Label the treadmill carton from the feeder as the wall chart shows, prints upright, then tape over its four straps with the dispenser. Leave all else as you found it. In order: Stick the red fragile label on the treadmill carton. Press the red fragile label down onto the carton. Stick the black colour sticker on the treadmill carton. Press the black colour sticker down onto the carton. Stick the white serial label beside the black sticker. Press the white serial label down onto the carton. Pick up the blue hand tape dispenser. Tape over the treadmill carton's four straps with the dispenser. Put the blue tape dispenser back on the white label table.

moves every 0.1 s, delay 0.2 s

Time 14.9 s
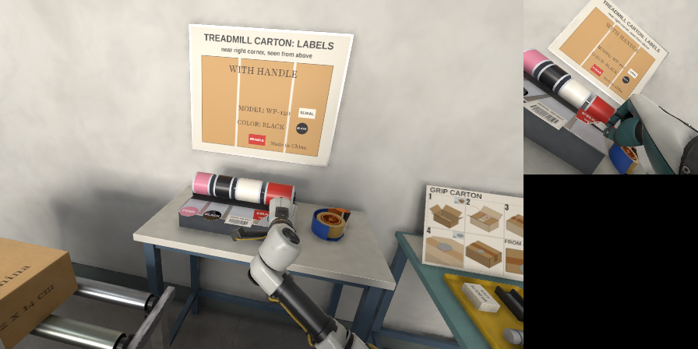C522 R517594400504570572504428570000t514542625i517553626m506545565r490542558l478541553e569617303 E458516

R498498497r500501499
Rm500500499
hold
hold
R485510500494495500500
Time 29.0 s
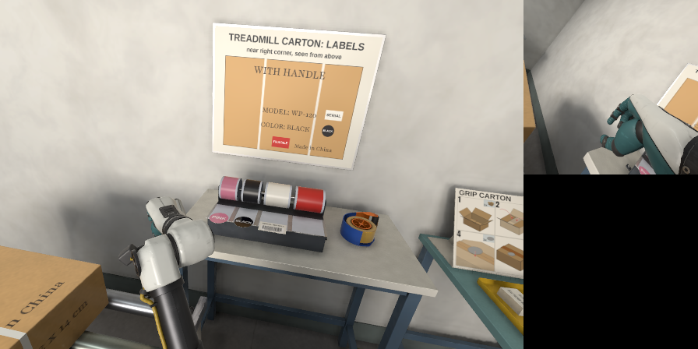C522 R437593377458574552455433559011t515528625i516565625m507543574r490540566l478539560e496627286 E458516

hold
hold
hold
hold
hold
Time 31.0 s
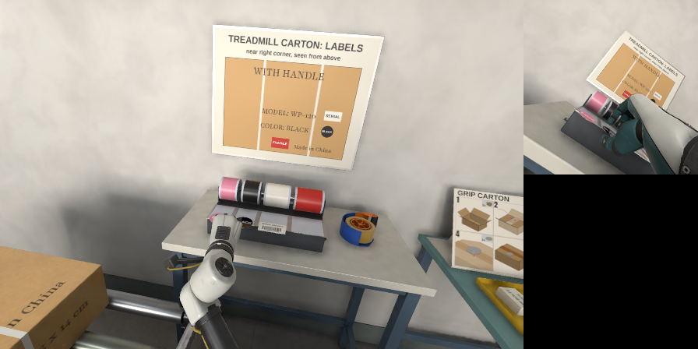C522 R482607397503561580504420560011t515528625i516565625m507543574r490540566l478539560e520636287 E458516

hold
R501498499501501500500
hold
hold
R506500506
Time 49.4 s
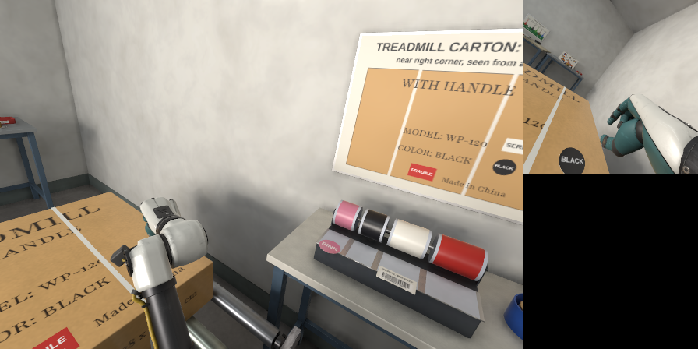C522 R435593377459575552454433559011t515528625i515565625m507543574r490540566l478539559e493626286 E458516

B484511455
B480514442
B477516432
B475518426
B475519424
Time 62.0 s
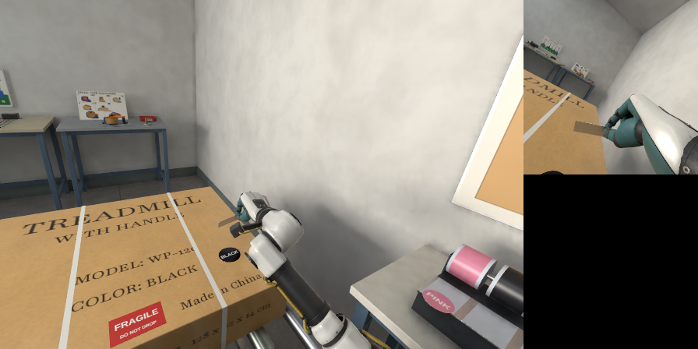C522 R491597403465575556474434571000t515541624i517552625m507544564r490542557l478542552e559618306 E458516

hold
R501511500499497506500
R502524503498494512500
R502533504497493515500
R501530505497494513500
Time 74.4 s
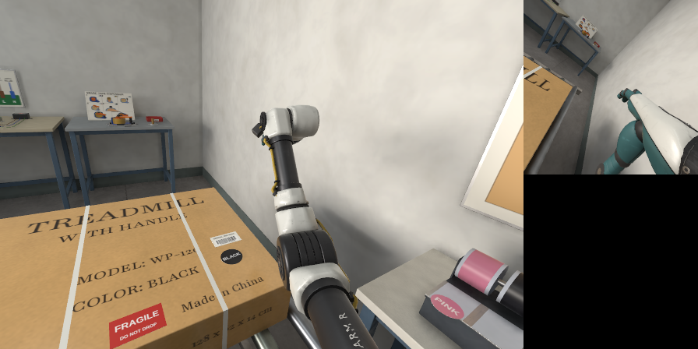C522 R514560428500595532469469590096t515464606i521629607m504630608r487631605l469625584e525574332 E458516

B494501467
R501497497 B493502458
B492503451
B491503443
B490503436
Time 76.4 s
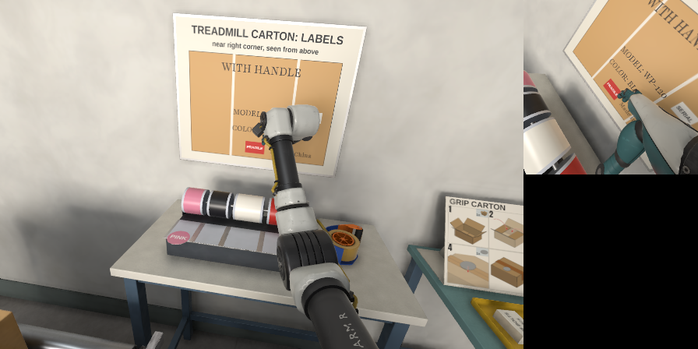C522 R513560428500595532469469590096t516464606i521629607m504631608r487631605l469625584e524574332 E458516

B491503445
B493502452
B494502460
B495501468
B496501477
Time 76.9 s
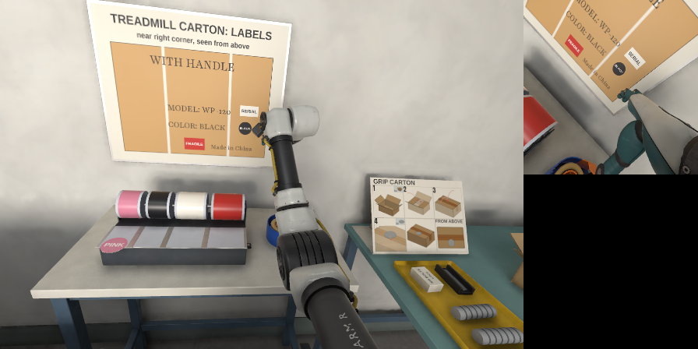C522 R514560428500595533469469590096t515464606i521629607m504631608r487631605l469625584e523574333 E458516

B498501486
hold
hold
hold
hold
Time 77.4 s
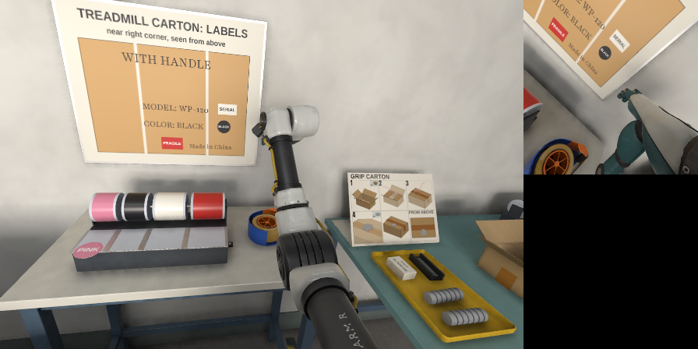C522 R514560428500595533469469590096t515464606i521629607m504631608r487631605l469625584e525574332 E458516

hold
R500499498
R499504498e500505501
R498513499e500514503
R499523499e500525504
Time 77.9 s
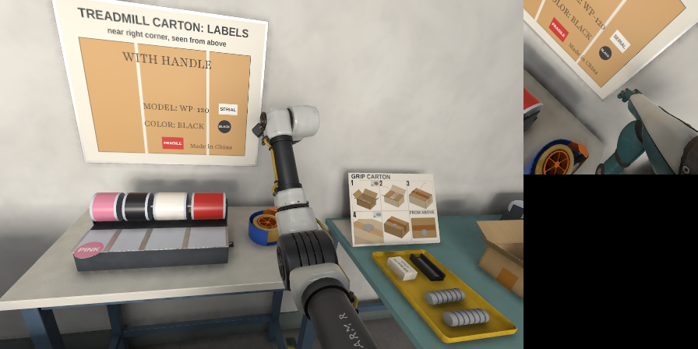C522 R514560428500595533469469590096t515464606i521629607m504631608r487631605l469625584e525574332 E458516

R499529500499500499500e502532505
R500528499e502532506
R499525499e502531506
R500521498e502530506
R500520498e501528506
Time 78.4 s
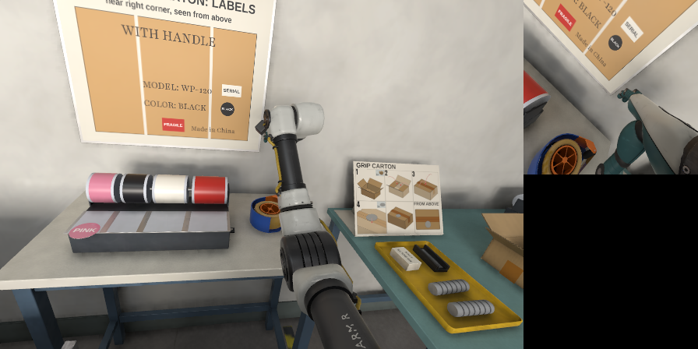C524 R518562424501595531469470590096t515464606i521629607m504631608r487631605l469625584e529575329 E458516

R500519498e501528506
R500519498e501528507
R500519497e501529507
R501517497e501528508
R501510497501500501500e499523508
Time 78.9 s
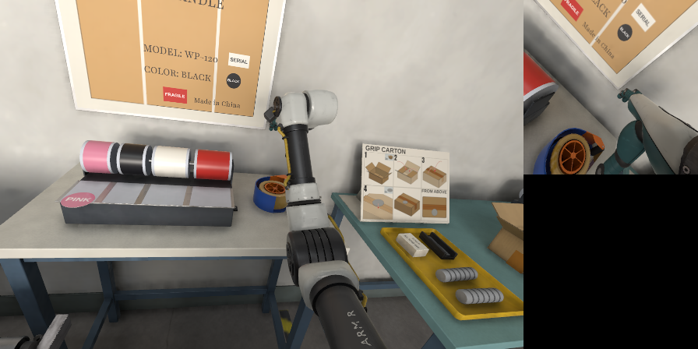C527 R525558418501595532470470591096t515464606i521629607m504631608r487631605l469625584e536576326 E458516

R502501496e499513506
hold
hold
hold
hold
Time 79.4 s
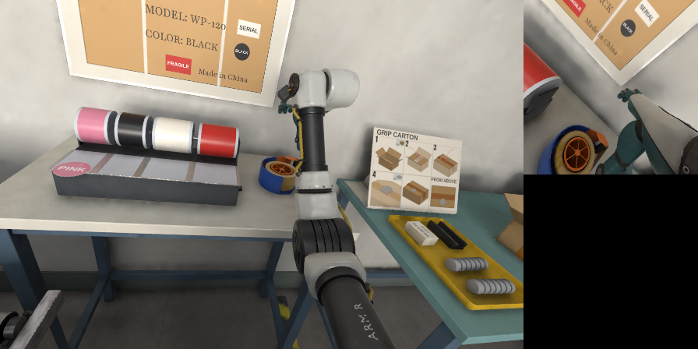C528 R530551413501595533471469590096t515464606i521629607m504631608r487631605l469625584e540573323 E458516

hold
R498522500495500498500
R498544500491500497500
R497562501487500496500
R498561501488500497500
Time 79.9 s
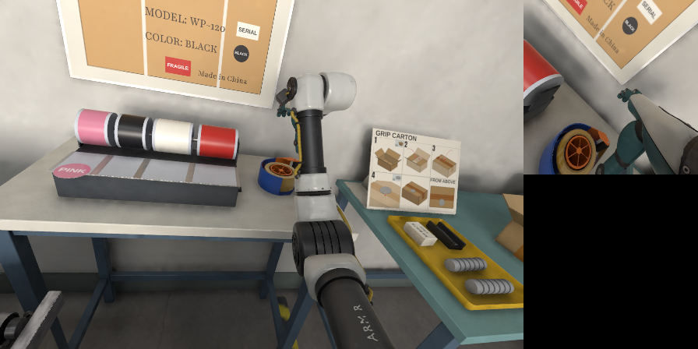C528 R529556413502596529470473591096t515464606i521629607m504631608r487631605l469625584e540573324 E458516

R498551499492500498500
R499540498
R500529498
R501523498
R500516498
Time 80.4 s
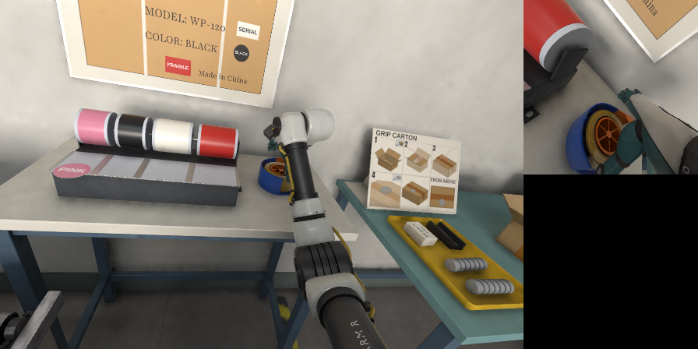C528 R528581413505599516469486594096t515464606i521629607m504631608r487631605l469625584e544584321 E458516

R500511498
R499505499
hold
hold
R500498498i500495505m500495505r500495504l502497504
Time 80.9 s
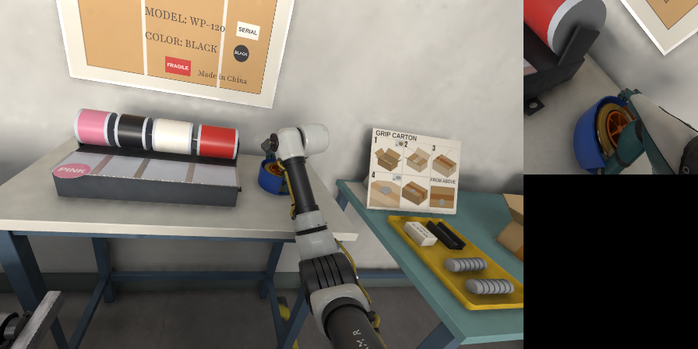C528 R529588413505599516470486594096t515464606i521629607m504631608r487631605l469625584e547590319 E458516

hold
Ri500495504m500495504r500495504l501497504
Ri500494505m500494505r500501499l501496505
Rm500494504l501495505
Ri500500499m500494504l501495505
Rt500501501i500497502m500499500l501495505
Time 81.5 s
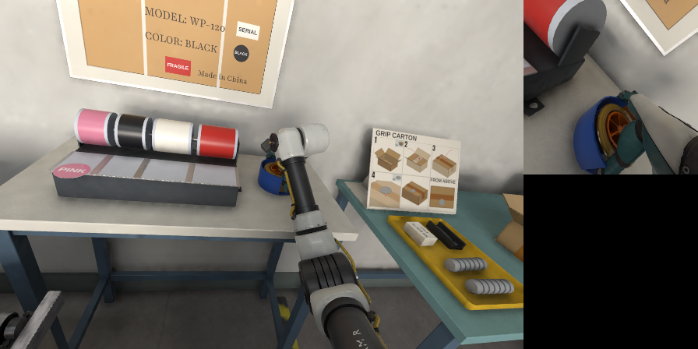C528 R528588413505598516469486594096t515463606i521624612m504624614r487628607l471621589e547590319 E458516

Rt500512508i500490505m500496501r500498501
Rt500525514i499482508m500491502r500497502
Rt501534516i499476508m500487503r500496503
Ri499477508m500486503r500496503
R501497500t499530512i499475509m500483505r501494503l500498502
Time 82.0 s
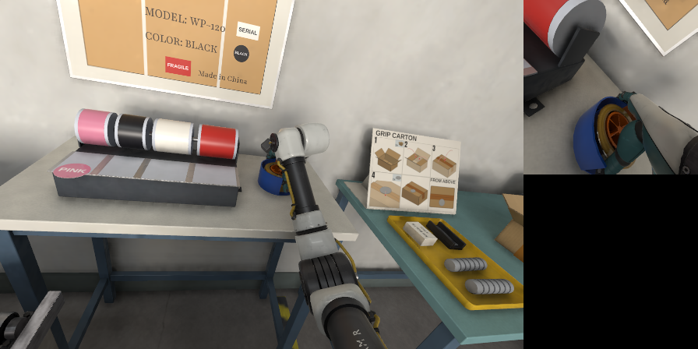C528 R528588413505598517470486594096t516469611i521621614m504622616r487628607l472614595e547590319 E458516

R501493500m500482505r501493504
R501489499
R500485498
R499486497r500494503
R499490497
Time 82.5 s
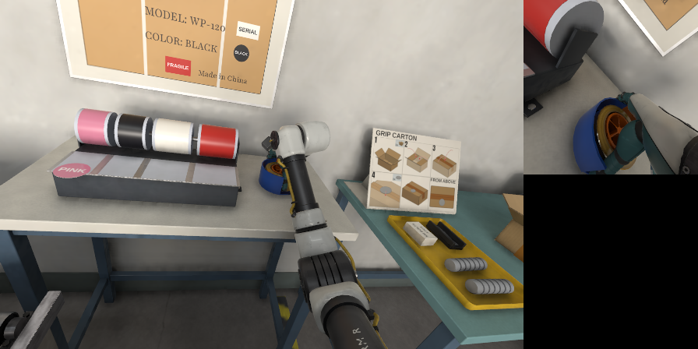C528 R529587413505599516470486594096t516477617i521617616m504619618r487625609l472612597e547589319 E458516

R499495498t498524508r501494503
hold
R500496498t497523507i500479506m501485502r501494503
R500485498500500502500
R499464499499501506500t497522507r501494504
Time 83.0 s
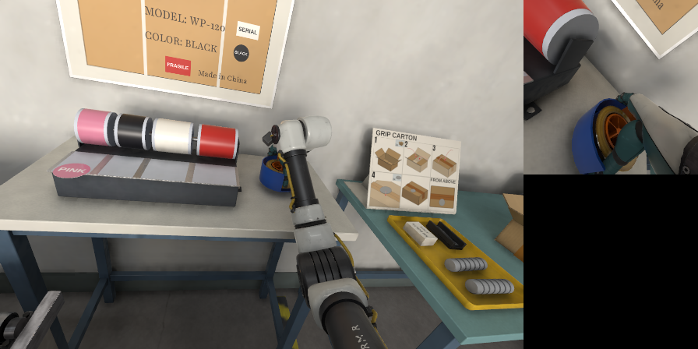C528 R529584413505599516470486594096t516478618i521615617m504617618r487623610l472612597e545587320 E458516

R498449501498501514500
R497449503497502522500t498521507r500493504
R498455504497503528500m500486503r500492504
R498458504496503531500
R498459503496502531500
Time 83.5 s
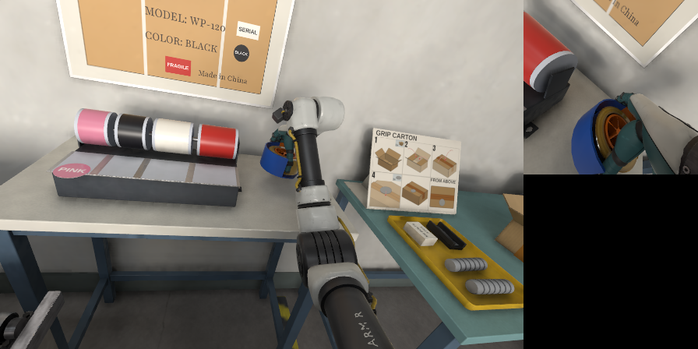C528 R527570414490599514473484595096t515478617i522612618m505616619r488622612l472612597e543577323 E458516

R497459503496502531500r500492504
R497460502495502530500
R497460502495501531500
R498461501494501531500
R498462501494501531500
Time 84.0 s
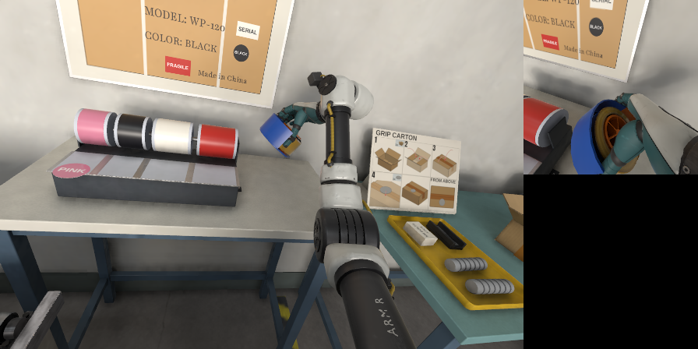C528 R524551416444582508486481597096t515478617i522611619m504615620r488620613l472612597e548565324 E458516

R498462500493500530500
R497462500493499530500
R497462500492499530500t499522507i498482505m501486502r501491504
R497463500492499530500
R498470499493499525500
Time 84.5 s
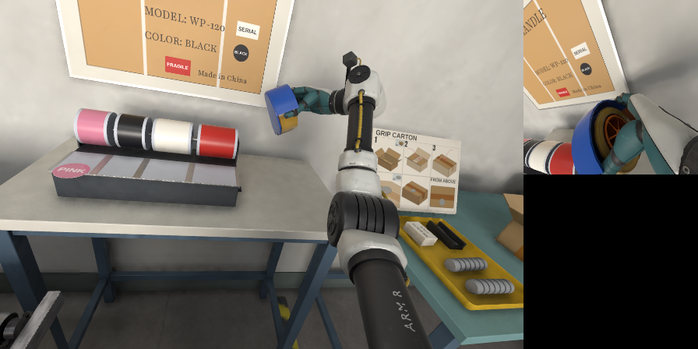C528 R522533418411546501495486599096t515478617i522611619m504615620r487620613l472612597e552556324 E458516

R499482498
R500493497499500505500
hold
hold
hold
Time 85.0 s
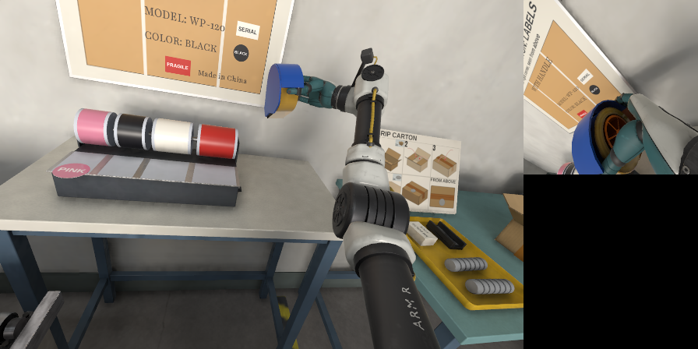C528 R520521418401515497496494600096t515478617i521611619m503614620r487620613l472612597e553552323 E458516

B501499503
Rt500521507i498481505m502485502r500491504 B502498509
B503496516
B504495522
R499498497 B505494528
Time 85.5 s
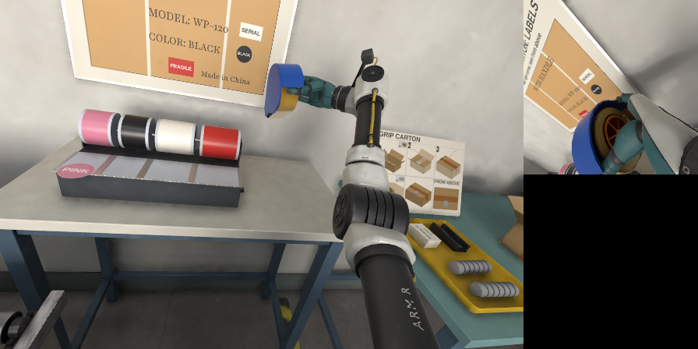C528 R520521419401515497496494600096t515478617i521611619m503614620r487620613l472612597e554553323 E458516

B506492535
B507490542
B509489548
B510488553
B511487558
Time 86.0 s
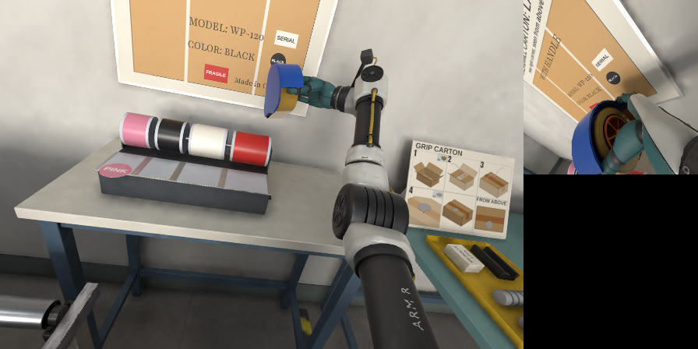C528 R520521419401515497496494600096t516478617i521611619m503614620r487619613l472612597e555553322 E458516

B512486564
B513485568
B514484573
B515483577
Rt498522507i499480505m503485502r502491504 B516483580
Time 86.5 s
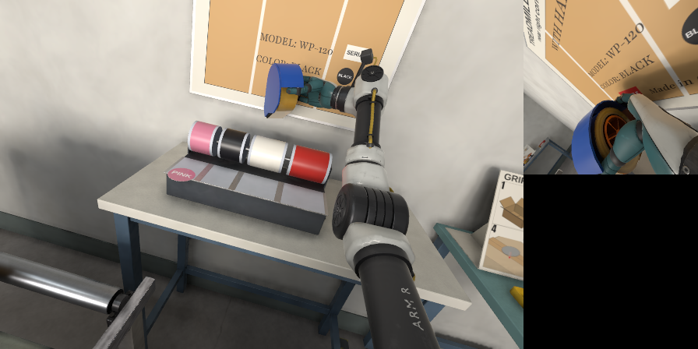C528 R520521419401515497496494600096t516478617i521611619m503614620r487619613l472612597e556553322 E458516

B516482582
B517481585
B517481588
B517481589
B518480591
